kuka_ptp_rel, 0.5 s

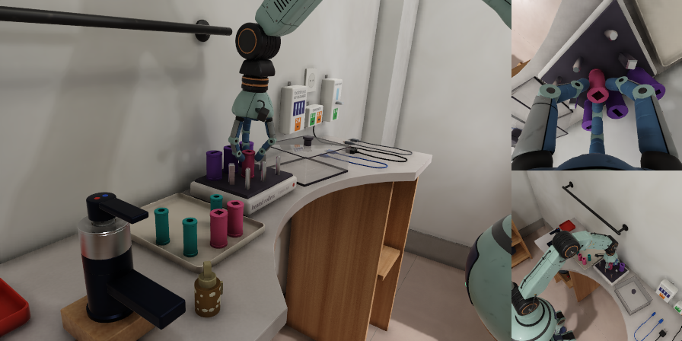R joints -5 38 88 -1 43 -22, 556 56 104, 5 1 -100, 88 47 5, 30, tips 0 -21 146, 20 12 146, -20 13 147. Torso joints 284. Base. Camera -18 639 350, 65 -69 -33, -72 -70 4

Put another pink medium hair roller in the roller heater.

PTP_REL {A1 -3.00, A2 -4.43, A3 1.98, A4 -1.14, A5 2.60, A6 -0.16}
GRIP(50.5)
SET_thumb({thumb_x 0.0, thumb_y -11.4, thumb_z 0.1})
SET_index({index_x 7.3, index_y 4.6, index_z 0.2})
SET_middle({middle_x -8.0, middle_y 4.6, middle_z 0.3})
